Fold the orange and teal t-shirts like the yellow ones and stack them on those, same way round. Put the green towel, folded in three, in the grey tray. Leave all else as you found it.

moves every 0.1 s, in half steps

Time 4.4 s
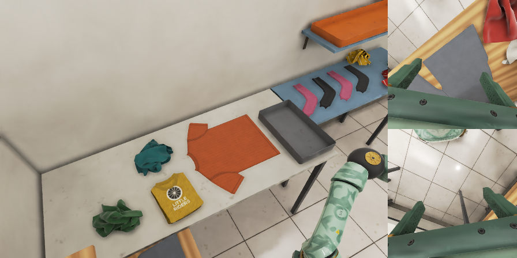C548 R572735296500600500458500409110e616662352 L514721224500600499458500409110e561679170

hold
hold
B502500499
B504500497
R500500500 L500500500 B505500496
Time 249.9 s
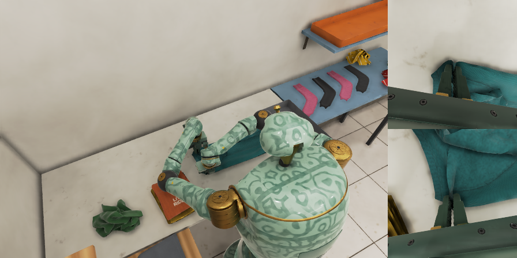C548 R499777419491597524593500537006e565710443 L487778451501600501593499537005e458739386

R493484496 L493484496
R493482496499498502500 L493480496499500502500
R490478495499498502490 L490474495499500502495
R490474495 L490472495
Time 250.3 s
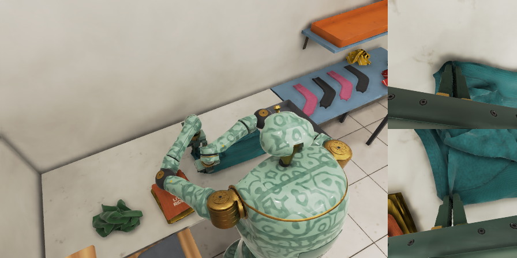C548 R497773418489597523593502537005e565708443 L485774450499600500593501537003e456735386

R489470493 L490470495
R489472493 L488472495
R490478495 L490476495
R493486496 L494484495
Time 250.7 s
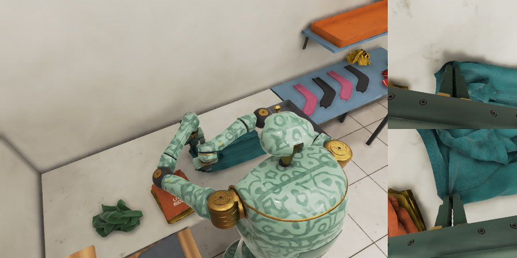C548 R495768417489597523593502537005e564705441 L483768449499600500593501537003e454731385

L498492499
hold
hold
hold
R506492500 L504494501
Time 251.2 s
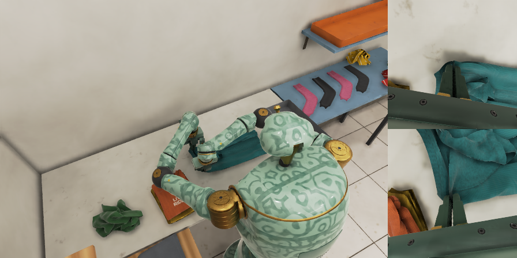C548 R495767417489597523593502538005e563704441 L482768449500600500593501537003e454730385

R511486503 L511486503
R519474507499500502500 L521474506499500502500
R526464509497502505500 L528464510497500505500
R533458511498502507500 L533458513498500507500
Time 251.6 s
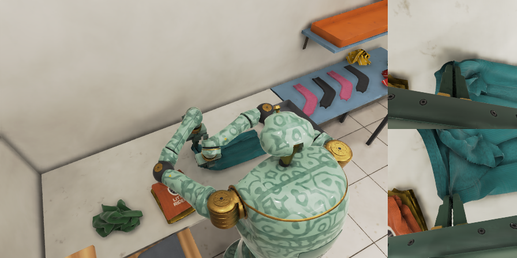C548 R499761419486597522593505537005e567701445 L487762451497600498593503537003e455726389

R535458513498500507500 L538456514498500507500
R538458514498500507500 L538456516498500507500
R540458515497500505500 L540458515496500507500
R540460515495500506500 L542460515496500507500
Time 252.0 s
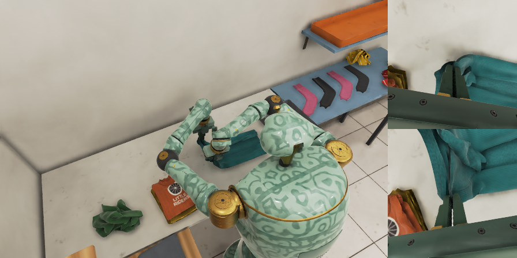C548 R507752422481596520592510537005e576696452 L495753454492600496592509537003e460716397

R540460515496500507500 L542460515498500507500
R539464513498500507500 L542464515498500507500
R535468513497500505500 L538468514498500507500e535454527
R526478509497500503500 L528476509497500505500e526462517
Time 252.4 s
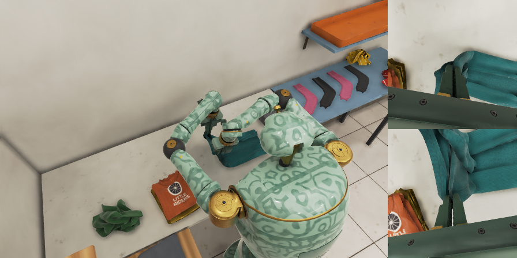C548 R515745426477596518592516536005e586693458 L503746458486599494592515537003e468705403

R516486506499500502500 L516486506
R507494502 L507494502
hold
hold
hold
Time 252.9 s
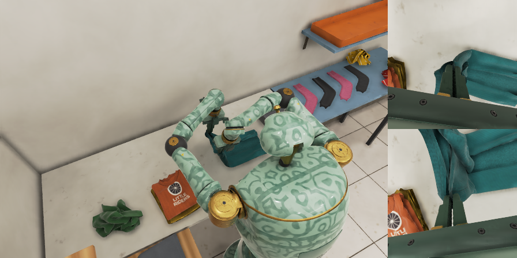C548 R517744426476596518592516536005e589693459 L505745458486599494592515537003e470703405

B500499500
B500491500
L502498499 B500477501
B500462501
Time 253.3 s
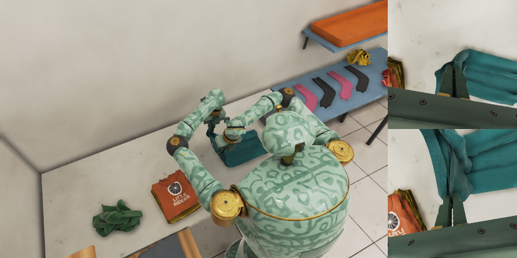C548 R519744428477596518592516536005e592693461 L508745459487599494592514537003e474703406

R507498502499500502500 B500453501
R504498501 B500451501
B500455501
B500466500
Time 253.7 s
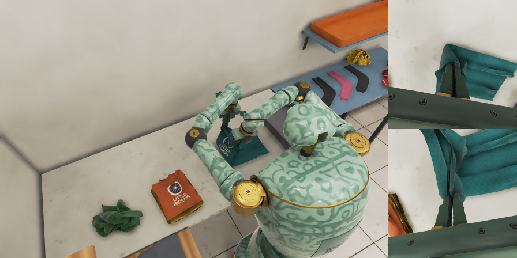C548 R539744436475595517592517537005e611693469 L527745468486599493592515537003e492703415

B500481500
hold
hold
hold
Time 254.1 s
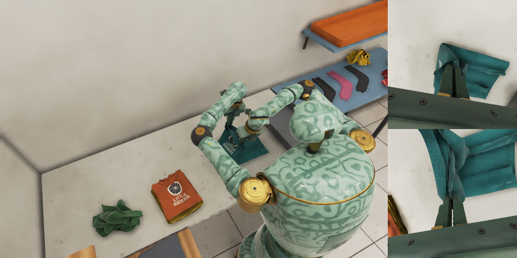C548 R542744438476595517592517537005e615693471 L530745470486599494592515537003e496703417

hold
hold
hold
hold
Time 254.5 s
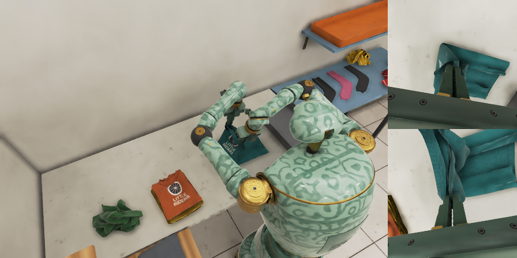C548 R543744438476595517592517537005e615693471 L531745470486599494592515537003e496703417

hold
hold
hold
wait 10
R504500501 L504500501
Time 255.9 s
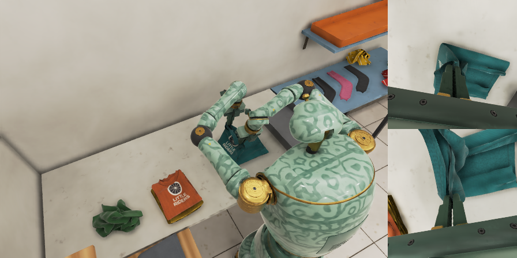C548 R543744438476595517592517537005e615693471 L531745470486599494592515537003e496703417

R511504501499500502500 L511502501499500502500
R518508503497500505500 L520508504499500504500
R525512507498500507500 L528512509497500505500
R534518509496500507500 L534518511498500507500
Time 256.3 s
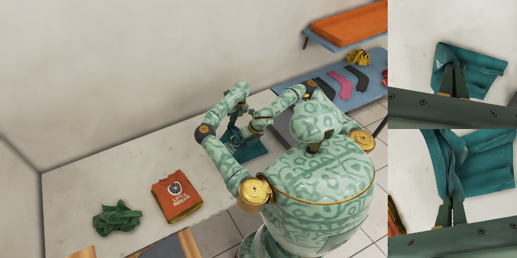C548 R547746439472595516591521536005e619696474 L535747472483598492591518537003e500703419

R541524511497500509500 L541522513498502509500
R543528510495500510500 L543526512497502509500
R543530510495500510500 L543528512497500509500
R539532511497500509500 L541530513496500507500
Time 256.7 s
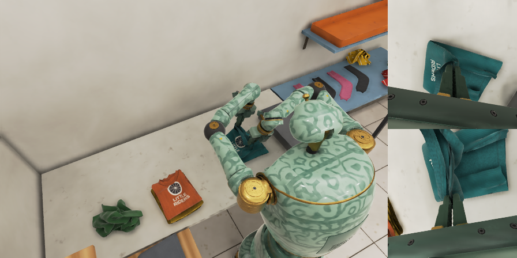C548 R556752442465593512589529535005e631703479 L544753474477597489590525536003e510704424

R538534509497500509500 L539534511496500507500
R538538509494500508500 L538536509498500509500
R536538510494500508500 L538538509498500509500
R534538509497500509500 L536538510498500507500
